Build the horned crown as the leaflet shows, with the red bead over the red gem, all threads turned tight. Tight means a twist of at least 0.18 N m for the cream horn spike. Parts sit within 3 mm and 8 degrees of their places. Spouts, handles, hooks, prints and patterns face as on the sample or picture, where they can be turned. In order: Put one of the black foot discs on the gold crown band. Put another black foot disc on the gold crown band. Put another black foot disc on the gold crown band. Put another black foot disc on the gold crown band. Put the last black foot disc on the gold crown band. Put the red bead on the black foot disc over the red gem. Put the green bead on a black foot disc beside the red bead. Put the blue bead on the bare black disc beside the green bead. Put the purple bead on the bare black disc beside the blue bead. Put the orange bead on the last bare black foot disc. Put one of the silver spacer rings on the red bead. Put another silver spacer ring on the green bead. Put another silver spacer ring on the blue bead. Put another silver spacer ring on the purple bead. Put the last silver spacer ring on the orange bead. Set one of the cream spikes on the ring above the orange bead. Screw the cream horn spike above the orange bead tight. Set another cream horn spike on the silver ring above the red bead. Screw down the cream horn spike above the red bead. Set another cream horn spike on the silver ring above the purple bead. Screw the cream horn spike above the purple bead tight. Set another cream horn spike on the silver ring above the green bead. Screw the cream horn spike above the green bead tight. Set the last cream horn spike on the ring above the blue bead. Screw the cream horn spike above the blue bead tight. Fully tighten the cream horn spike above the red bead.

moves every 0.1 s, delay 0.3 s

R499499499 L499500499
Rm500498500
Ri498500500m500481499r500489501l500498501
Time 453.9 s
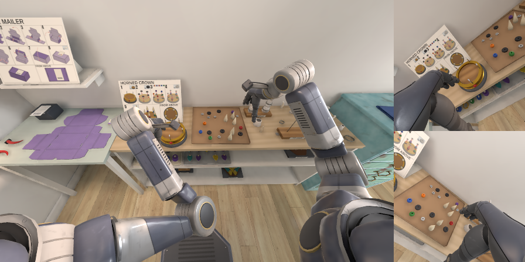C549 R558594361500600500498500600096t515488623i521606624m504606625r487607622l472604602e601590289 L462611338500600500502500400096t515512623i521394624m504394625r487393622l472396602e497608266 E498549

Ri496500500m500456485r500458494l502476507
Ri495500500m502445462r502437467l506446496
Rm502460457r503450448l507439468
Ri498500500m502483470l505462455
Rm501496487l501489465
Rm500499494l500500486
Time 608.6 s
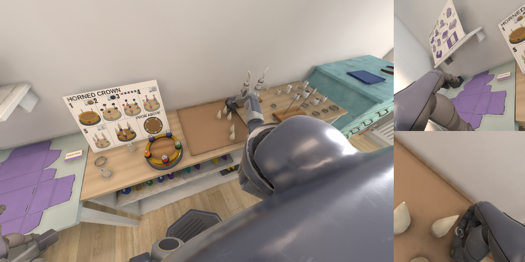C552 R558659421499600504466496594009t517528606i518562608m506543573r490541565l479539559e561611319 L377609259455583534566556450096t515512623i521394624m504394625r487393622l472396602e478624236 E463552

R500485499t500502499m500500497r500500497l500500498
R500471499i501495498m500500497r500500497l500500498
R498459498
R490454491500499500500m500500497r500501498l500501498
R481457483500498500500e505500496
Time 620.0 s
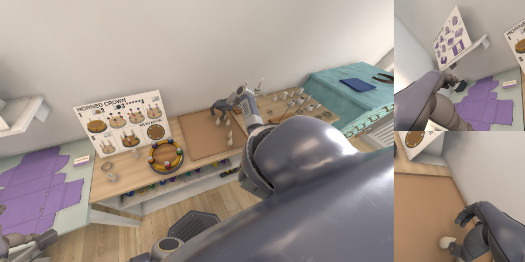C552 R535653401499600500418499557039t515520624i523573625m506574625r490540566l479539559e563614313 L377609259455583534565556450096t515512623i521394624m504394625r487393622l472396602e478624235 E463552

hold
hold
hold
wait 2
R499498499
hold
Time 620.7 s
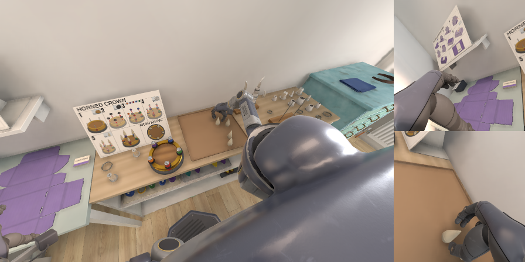C552 R537660403500600500418500557039t515520624i523573625m506574625r490540566l479539559e562614314 L377609259455583534566556450096t515512623i521394624m504394625r487393622l472396602e478624235 E463552

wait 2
R500504498
R500511497e501500498
R499517497
R500518498t500504500i500497500m500496500
R500515499i500496500
R500510499i500496500m500496500
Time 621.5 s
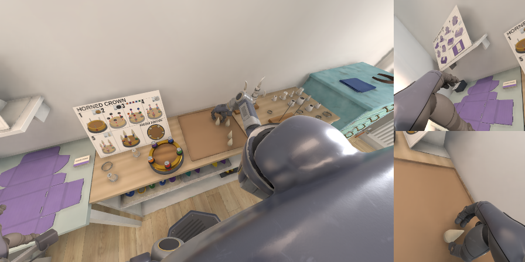C552 R537664402500600500418500557039t515520624i523573625m506574625r490540566l479539559e562615314 L377609259455583534565556450096t515512623i521394624m504394625r487393622l472396602e478624236 E463552

R500505499t500503500i500496500m500496500
Rt500503500i500496500m500496500
Ri500496500m500496500
Rt500503500i500496500m500496500
Rt500503500i500496500m500496500
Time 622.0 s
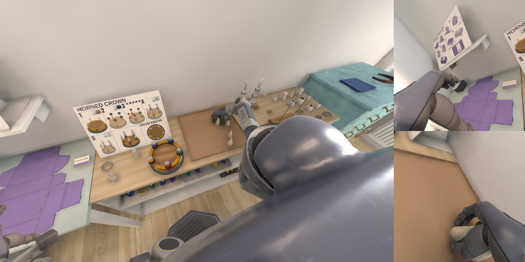C552 R537670402500600500418500557029t515524624i523568625m506568625r490540566l479539559e561615314 L377609259455583534566556450096t515512623i521394624m504394625r487393622l472396602e478623236 E463552

Rt500499500i501500500m500496500
R500498498t500502500i500499500m500499500
R500493498t500509498i499496499m500497499r500500498l500500499
R500486499t501516496i499493498m500495497r500500497l500500497
R500473499t501512497i499495498m500496498l501500497
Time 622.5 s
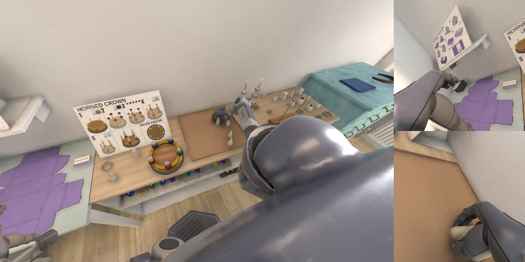C552 R537670402500600500418500557024t515525624i524564625m506563625r490540566l479539559e561615314 L377609259455583534566556450096t515512623i521394624m504394625r487393622l472396602e478623236 E463552

R499462498t501512497i499493498m500494498r500500497
R495458495r500500497l501501498
R491462492500498500500t501512497l500500498
R487472488500492500500t501513497r500500497l500500498
R483482485500486500500t501514496i499493498m499494497l500500498e503495504
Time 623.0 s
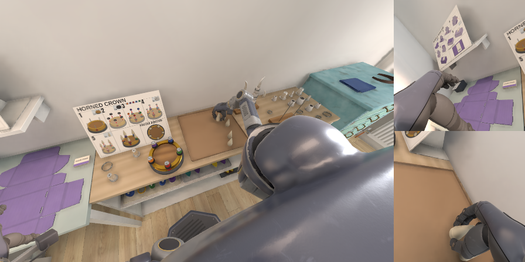C552 R537657402500600500418500557021t515528624i524564625m507563625r490540562l479539556e563614314 L377609259455583534566556450096t515512623i521394624m504394625r487393622l472396602e478623236 E463552

R479490482500483500500m499493497r500501497l500501498e502496504
R477495480500482500500t501515496l500501498
R475496479500482501500i499492498
R474496478499482501500r499501499l500501499
R474496478500482500500
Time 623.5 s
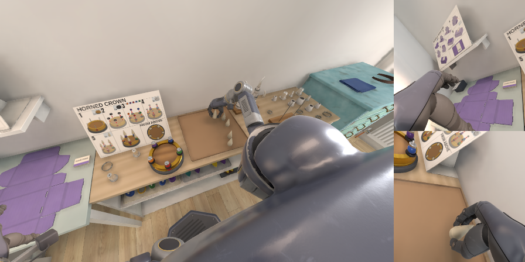C552 R528646395500600501408500538021t515528624i524564625m506563625r490541558l479540553e564613315 L377609259455583534566556450096t515512623i521394624m504394625r487393622l472396602e478623236 E463552

R474497478500483500500
R475497478500483500500r500501499
R475497478500482500500
R474497478500482500500
R474497478500483500500
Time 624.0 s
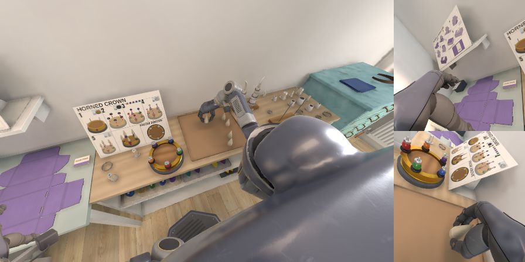C552 R514644384500600500400500505020t515528624i524563625m506563625r490542557l478541552e561614316 L377609259455583534566556450096t515512623i521394624m504394625r487393622l472396602e478623236 E463552

R474496478500483500500e494497507
R475496478499483500500
R475496478499482500500
R475497478500482500500
R474497478500483500500
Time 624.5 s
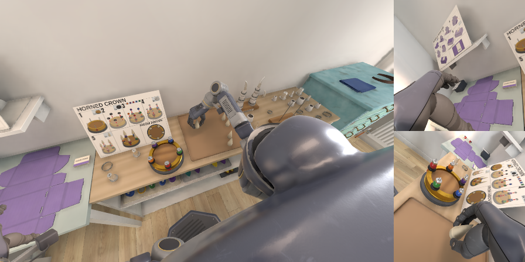C552 R499643373500600501404500472020t515528624i524563625m506563625r490542556l478542551e557613318 L377609259455583534566556450096t515512623i521394624m504394625r487393622l472396602e478623236 E463552

R474497478500483500500
R475496478500483500500
R475496478500483501500
R475497478500482501500
R475497478500482500500e483492511
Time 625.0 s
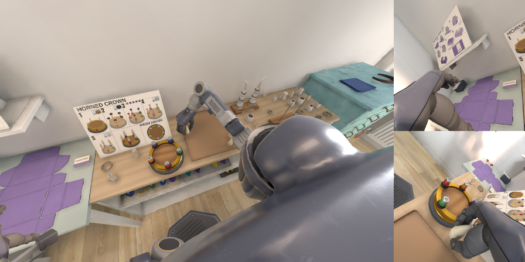C552 R485642362500600500419500441020t515528624i524563625m506563625r490542556l478542551e551612323 L377609259455583534566556450096t515512623i521394624m504394625r487393622l472396602e478624236 E463552

R474497478500483500500e481490511
R474497478500483500500
R475497478500483500500
R475497478500483500500
R475496478500483500500
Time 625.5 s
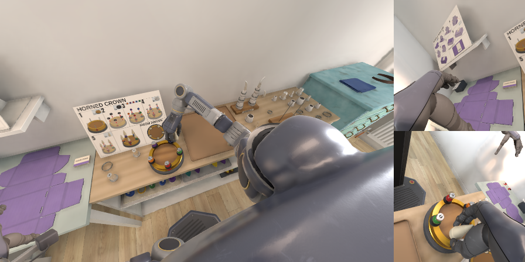C552 R471640350500600500443500418020t515528624i524563625m506563625r490542556l478542551e541608328 L377609259455583534565556450096t515512623i521394624m504394625r487393622l472396602e478624236 E463552

R475496478500482500500
R475497478500482501500
R475497478500483501500
R476497479500483500500
R477498480500483500500
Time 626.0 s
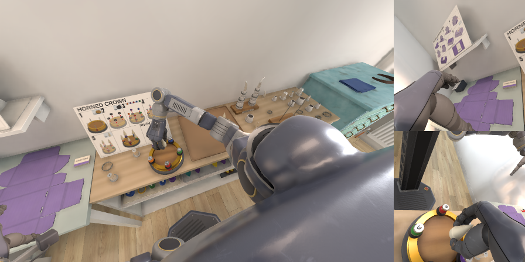C552 R457639339500600500473500404020t515528624i524563625m506563625r490542556l478542551e527604332 L377609259455583534566556450096t515512623i521394624m504394625r487393622l472396602e479623236 E463552

R479500482500484500500
R483502485500486500500e476488498
R489506489500492500500
R494509493t500516495i499491497r500501499l500500499
R498506496500500501500
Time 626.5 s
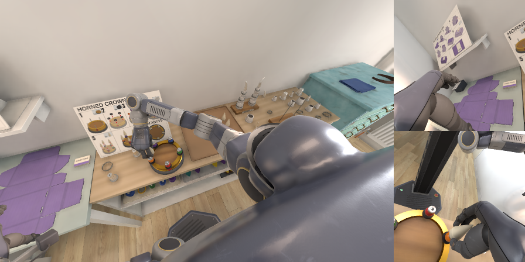C552 R444639329500600500505500400020t515528624i524563625m506563625r490542556l478542551e511598332 L377609259455583534566556450096t515512623i521394624m504394625r487393622l472396602e479623236 E463552

Rt501516496
hold
hold
hold
hold
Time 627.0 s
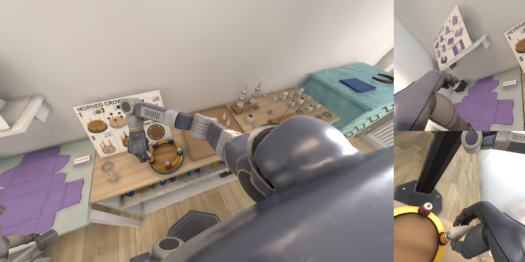C552 R441641327500600500509500400020t514528624i524563625m506563625r490543555l478542551e506597331 L377609259455583534566556450096t515512623i521394624m504394625r487393622l472396602e478623236 E463552

R501500500
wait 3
R501501499501500498500t503517495
R502502499503500494500
R501503500503500494500
R500505500502500497500
R501506499
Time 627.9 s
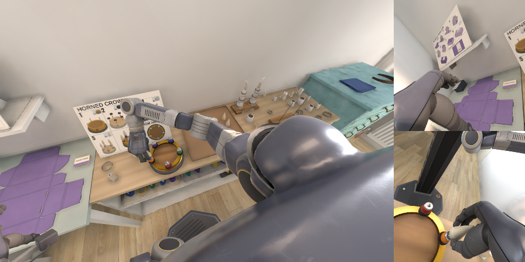C552 R441642327501600500509500400020t515528624i524563625m506563625r490543555l478542551e506597331 L377609259455583534566556450096t515512623i521394624m504394625r487393622l472396602e479623236 E463552

R501505499
R501505499
R501506499
R501505499
R501499499
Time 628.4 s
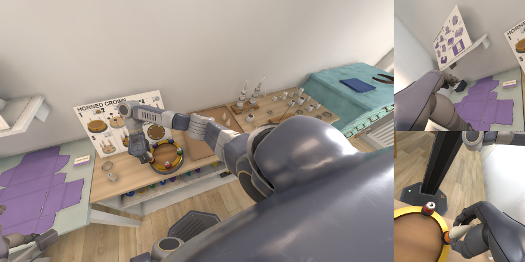C552 R441644327506600503509503400020t515528624i524563625m506563625r490543555l478542551e504596331 L377609259455583534566556450096t515512623i521394624m504394625r487393622l472396602e479623236 E463552

hold
hold
hold
hold
hold
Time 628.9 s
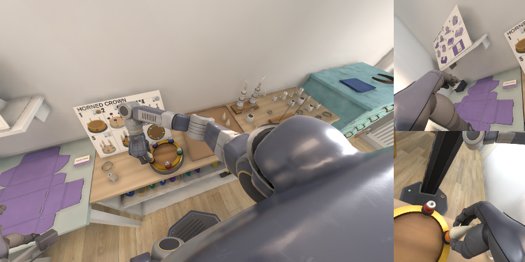C552 R441645327506600503509503400020t515527624i524563625m506563624r490543555l478542551e504596330 L377609259455583534566556450096t515512623i521394624m504394625r487393622l472396602e479623236 E463552

R502500500498503504500
R502500500497508507500
R502500500498515505500t502516496i498493498m500494498
R501500499499523502500
R501500499500535500500t502515496
R501500499500545500500
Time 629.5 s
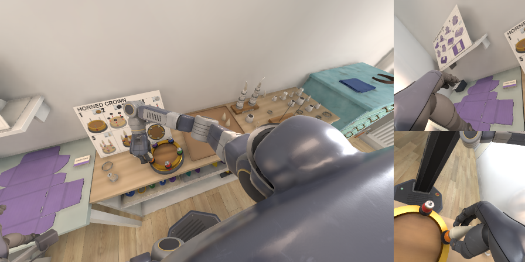C552 R442645327500600500501500400020t515527624i524563625m506563625r490543555l478542551e508599331 L377609259455583534566556450096t515512623i521394624m504394625r487393622l472396602e479623236 E463552

R501500499500550500500e539529484
R501500499500551500500t503515496
R501500499500550500500
R501500499500550500500
R501500499500550500500
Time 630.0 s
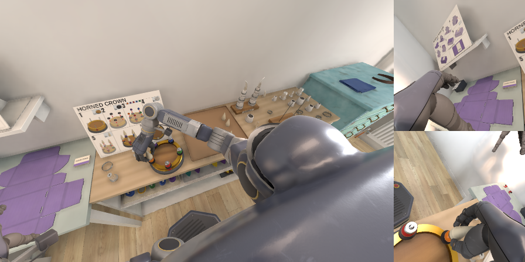C552 R441645327500600500432500427021t514528624i523563625m506563625r490543555l478542551e524612325 L377609259455583534566556450096t515512623i521394624m504394625r487393622l472396602e478624236 E463552

R501500499500550500500
R501500499500550499500
R501500499501550499500
R501500499501550499500
R501500499500551499500
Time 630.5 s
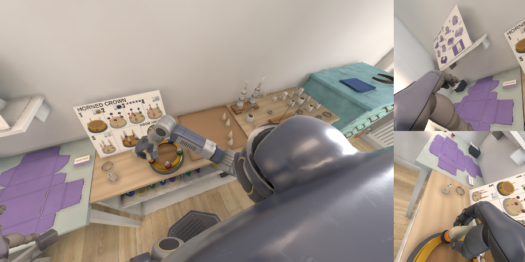C552 R441645327500600499401500513021t514528624i523563625m506564625r490543555l478542551e534626307 L377609259455583534566556450096t515512623i521394624m504394625r487393622l472396602e478624236 E463552

R501500499500551499500e475496505
R501500499501549499500
R501500498501540499500
R500500498501529500500t502510497i499494498m500495498
R501500499500515500500t501503499i500498499m500498499
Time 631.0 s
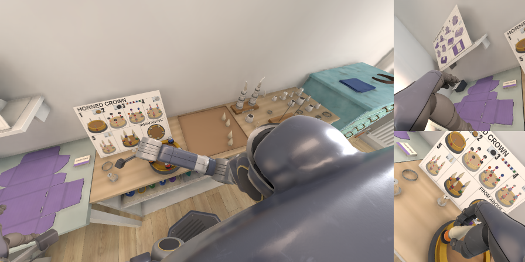C552 R441646328500600499453501588021t515528624i523564625m506564625r490543555l478542550e527629300 L377609259455583534566556450096t515512623i521394624m504394625r487393622l472396602e478624236 E463552

Rt500499500i500501500m500501500
Rt500498500i500502500m500502500
Rt500497500i500503500m500503500
Rt500497500i500503500m500503500
R500499499t500498500
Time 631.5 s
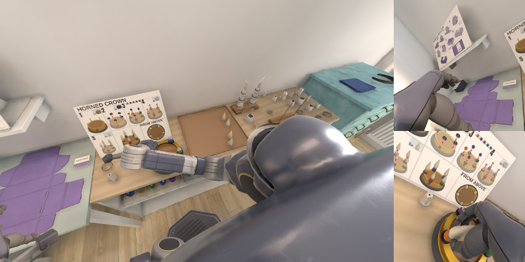C552 R442646327499600500487500599023t515526624i524565625m506565625r490543555l478542550e517626302 L377609259455583534566556450096t515512623i521394624m504394625r487393622l472396602e479623236 E463552

Ri500502500m500502500r500498504l501499503
R500500499m500502500r500499503l500499503
R500502500500495500500i500501500r500498507l501498506
R500504500500489500500r500499504l500499503
R501503500500482500500
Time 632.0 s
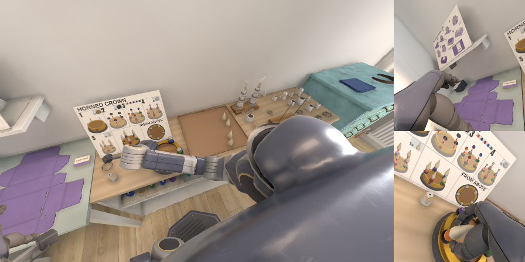C552 R441646327500600500487500599030t515524624i524569625m506569625r490542557l478541552e517626302 L377609259455583534566556450096t515512623i521394624m504394625r487393622l472396602e479623236 E463552

R501501499500475500500r500500502l500500502e520505497
R501500499500465500500
R501500499500456500500r500500502
R501500499500452501500r500500502l501500502
R500499500500451501500r500500502e518497509
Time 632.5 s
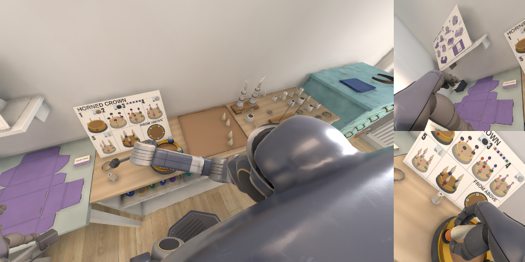C552 R441647327500600500455501589031t515524624i524569625m506570625r490540563l478539557e523628301 L377609259455583534566556450096t515512623i521394624m504394625r487393622l472396602e478623236 E463552

R500499500501450501500
R501499500501450500500
R501500499500450500500
R501500500499450500500
R501499500499450500500
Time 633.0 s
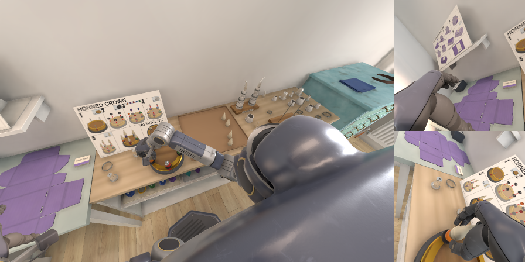C552 R441647327500600501402500519031t515524624i524569625m506570625r490541566l479539559e534628303 L377609259455583534566556450096t515512623i521394624m504394625r487393622l472396602e478624236 E463552

R500499499500450500500
R500499499500450500500
R500498498500450500500
R500498498500451500500
R500499499500453500500t500503500i500497500m500496500
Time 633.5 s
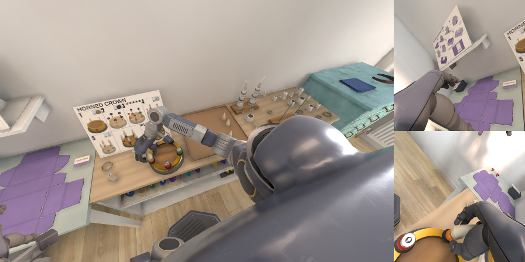C552 R441647327500600500427500432031t515524624i524569625m506570625r490541566l479539559e529616321 L377609259455583534566556450096t515512623i521394624m504394625r487393622l472396602e478623236 E463552

R500499499500461500500t500504500i500496500m500495500e465473508
R500499499500472500500i500496500m500495500
R501499499500485500500t500503500i500496500m500495500
R501500499t500498500i500496500m500495500
Ri500495500m500499500
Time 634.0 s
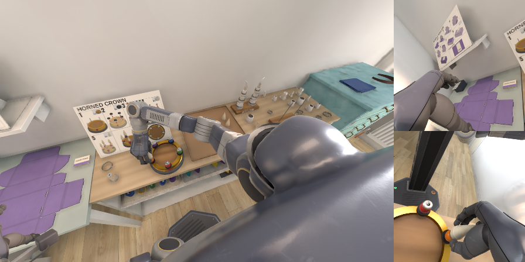C552 R441647327500600500501500400025t515526624i524566625m506566625r490541566l479539559e510600331 L377609259455583534566556450096t515512623i521394624m504394625r487393622l472396602e479623236 E463552

Rt500505499i500499500m500498499
R501500500500502500500t500512498i499497499m500496498r500500497l500500498
R501500500500511500500t501516497i499494498m500493497
R501500500500522500500t501514497r500500497l501500497
R501500499501535501500t502514497i499492498m499491497r500500497
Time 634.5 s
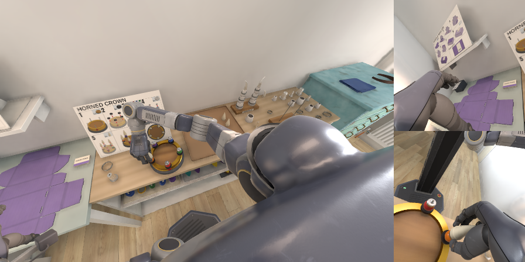C552 R441647327500600500509500400023t515526624i524564626m506563626r490541566l479539559e506598331 L377609259455583534566556450096t515512623i521394624m504394625r487393622l472396602e478624236 E463552

R501500499501546501500l501501498e541527492
R501500499500551500500r500500497l500500498
R501500500499551500500
R501500500500551500500t503514496r500500497l500500498
R501500499500551500500
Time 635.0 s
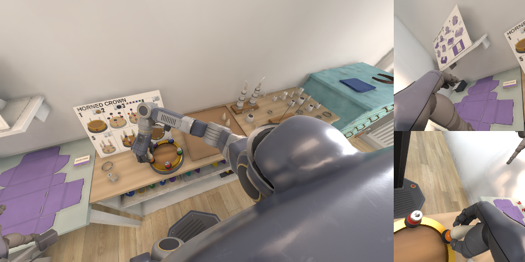C552 R441647327500600501451501413020t514528624i524563626m506563626r490541561l479540555e519607329 L377609259455583534566556450096t515512623i521394624m504394625r487393622l472396602e478624236 E463552

R501500499500551500500r500501498l500501498
R500500499500551500500
R500500498500551500500
R501500498500552500500t504514497r499501499l500501499
R500500498500551499500
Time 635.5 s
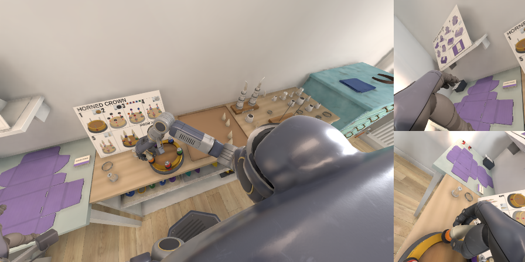C552 R441647328500600500400500491020t514528624i524563626m505563626r490541558l479540552e534623313 L377609259455583534566556450096t515512623i521394624m504394625r487393622l472396602e478623236 E463552

R500500498500551499500e482502495
R500500498501551499500t503514496r500501499
R500500498501550499500
R500500498501541500500
R500500498500529500500t503511497i499494498m500495498
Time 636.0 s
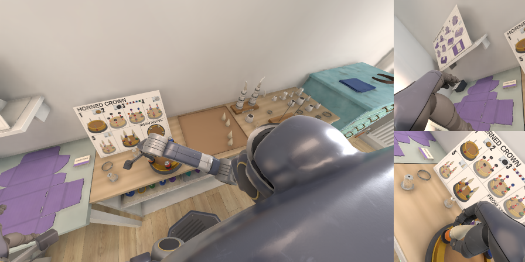C552 R441647328499600499436500577020t515528624i524563626m505562626r490542557l478541551e530629300 L377609259455583534566556450096t515512623i521394624m504394625r487393622l472396602e478623236 E463552

R500500498500516499500t501504499i500498499m500498499
Rt500499500i500501500m500501500
Rt500498500i500502500m500502500
Rt501497500i500504500m500503500
Rt501496500i500504500m500504500
